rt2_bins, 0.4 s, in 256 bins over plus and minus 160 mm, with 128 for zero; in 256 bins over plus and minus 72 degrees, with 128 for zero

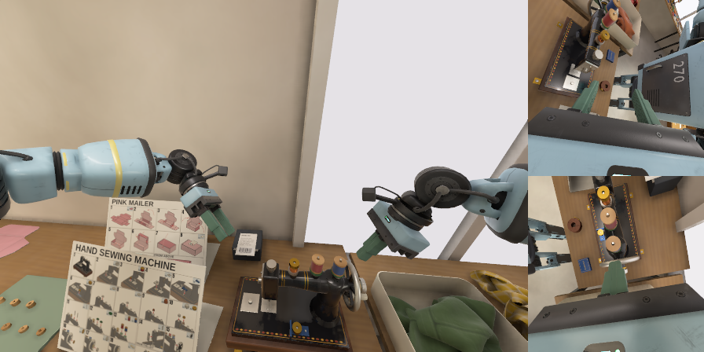R 405 -229 1114, 4 40 -91, 100 -8 0, 0. L 435 101 1149, -48 -62 -62, -82 7 56, 60. Base. Camera 114 1 1466, 89 2 -45, 2 -100 0

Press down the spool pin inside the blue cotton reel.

0 135 155 133 97 130 127 255 128 128 128 128 128 128 115 128 128 128
